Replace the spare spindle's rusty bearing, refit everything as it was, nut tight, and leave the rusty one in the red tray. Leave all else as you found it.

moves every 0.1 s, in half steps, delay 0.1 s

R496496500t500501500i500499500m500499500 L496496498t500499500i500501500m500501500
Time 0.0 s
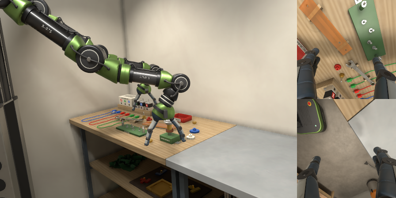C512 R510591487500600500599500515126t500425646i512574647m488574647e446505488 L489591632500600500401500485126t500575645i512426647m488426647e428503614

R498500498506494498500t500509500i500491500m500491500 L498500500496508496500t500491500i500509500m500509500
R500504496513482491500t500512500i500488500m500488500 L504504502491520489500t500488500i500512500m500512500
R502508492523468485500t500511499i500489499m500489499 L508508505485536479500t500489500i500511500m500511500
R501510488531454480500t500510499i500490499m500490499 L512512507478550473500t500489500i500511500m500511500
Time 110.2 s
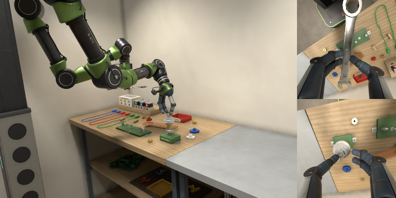C512 R518583567500600500442500582032t500472646i512521647m488521646e453527514 L466553610500600491492509599013t500515644i512485646m488485646e390531578

R502500459
R530500470t500501500
R549500494
R559498516
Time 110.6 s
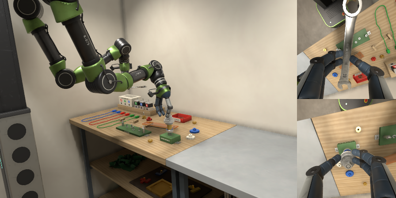C512 R516584559500600500442500582025t500478645i512521647m488521646e449530508 L465553610500600491492509599013t500515644i512485646m488485646e390531578

R557496533
R551496542m500492498
R527498546m500493498
R496498547i500493498m500498500
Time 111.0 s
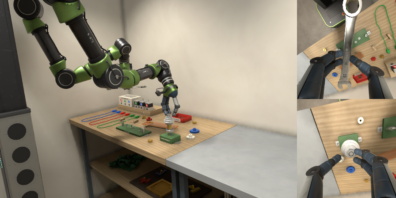C512 R525584564499600500442499582029t500478645i512527648m488523647e457525515 L465553610501600491492509599013t500515644i512485646m488485646e390531578

R465498528i500496499
R447496504i500499500
R440498478
R438498462
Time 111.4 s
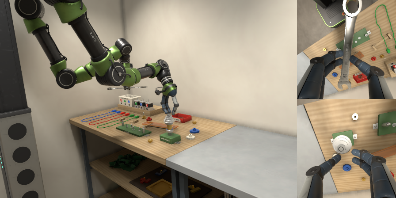C512 R522584570499600500443500582025t500478645i512521646m488521647e456524517 L466553610500600491492509599013t500515644i512485646m488485646e390531578

R446504450
R467508447t500503500
R503502457
R530500470
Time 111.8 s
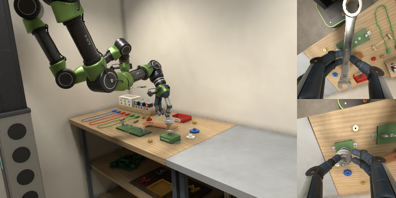C512 R514584562500600500442500582026t500478645i512521647m488521647e449529509 L465553610500600491492509599013t500515644i512485646m488485646e390531578

R549500494
R558498518
R557496533
R551498542m500492498
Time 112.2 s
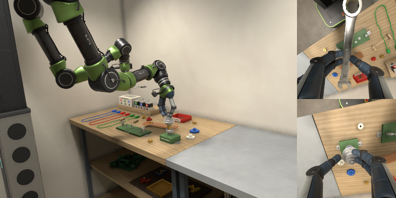C512 R520584560499600500442499582029t500478645i512521647m488528648e453528511 L465553610500600491492509599013t500515644i512485646m488485646e390531578

R527498546m500493498
R498498547i500493498m500498499
R467498529i500496499
R447496504i500499500m500501501
